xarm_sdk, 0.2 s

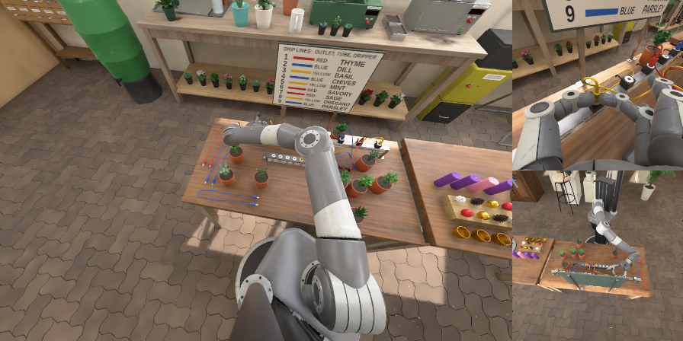R 604 522 128, 87 -24 -43, -24 -97 5, 6, tips 0 -17 159, 30 94 176, 0 12 161, -30 95 176. Base. Head 35 61. Camera -6 195 858, 40 28 -87, 57 -82 0
arm.set_servo_cartesian([604.4, 521.9, 128.4, 173.5, -64.3, -8.1])
arm.set_gripper_position(33)
arm.move_thumb(0.0, -17.2, 158.5)
arm.move_index(30.3, 94.4, 176.4)
arm.move_middle(0.0, 12.0, 160.9)
arm.move_ring(-30.3, 94.5, 176.0)
base.move(0.0, 0.0, 0.0)
head.move(35.1, 60.8)

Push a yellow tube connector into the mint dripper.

arm.set_servo_cartesian([604.3, 520.8, 130.0, 173.2, -64.2, -7.9])
arm.set_gripper_position(0)
arm.move_thumb(0.0, -18.2, 158.6)
arm.move_index(30.3, 94.3, 176.5)
arm.move_middle(0.0, 10.9, 160.9)
arm.move_ring(-30.3, 94.6, 175.9)
base.move(0.1, 0.0, 0.0)
